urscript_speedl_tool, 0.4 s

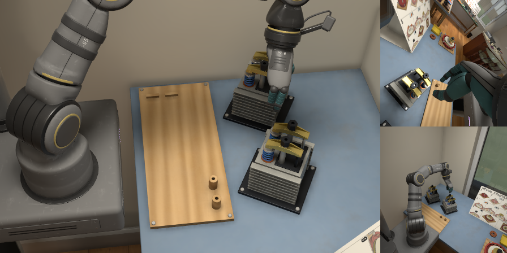R 168 830 762, 3 99 12, -25 12 -96, 15, tips 13 20 104, 13 58 106, 6 36 62. Base. Camera 1071, 0 77 64, 100 0 0

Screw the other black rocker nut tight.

speedl(in_tool([-0.050, 0.013, -0.033, 0.01, -0.07, -0.42]), a=5)
rq_move(208)
set_thumb([0.000, 0.000, 0.000])
set_index([0.000, 0.000, 0.000])
set_middle([0.000, 0.000, 0.000])
set_base([0.000, 0.000, 0.000])
